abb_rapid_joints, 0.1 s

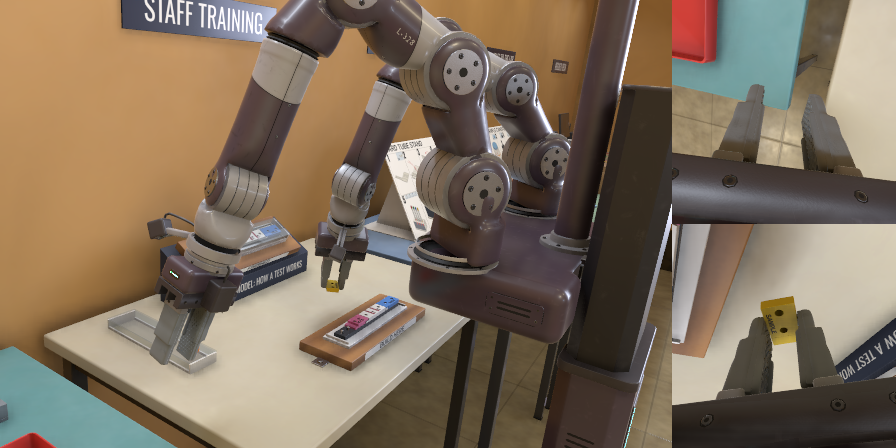R joints -50 37 18 105 -47 26 146, 351 52 76, 25 -20 -95, 78 63 7, 24. L joints 52 19 28 114 98 0 27, 299 496 125, 20 26 -94, -2 -96 -27, 34. Torso joints 723. Base. Camera -216 936 500, 52 -81 -28, -82 -56 8
T_ROB_R: MoveAbsJ [-50.4,37.4,18.5,105.3,-46.9,26.0,146.0], vmax, fine, tool0;
T_ROB_R: g_MoveTo 23.7;
T_ROB_L: MoveAbsJ [51.9,18.9,27.6,114.2,98.2,-0.2,27.1], vmax, fine, tool0;
T_ROB_L: g_MoveTo 33.7;
Set_torso [723.3];
Set_base [0.0,0.0,0.0];

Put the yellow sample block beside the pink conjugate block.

T_ROB_R: MoveAbsJ [-56.8,43.3,14.3,98.4,-29.4,35.2,150.8], vmax, fine, tool0;
T_ROB_R: g_MoveTo 17.5;
T_ROB_L: MoveAbsJ [51.8,18.4,28.3,113.8,98.2,-0.3,27.1], vmax, fine, tool0;
Set_base [0.1,0.0,0.0];
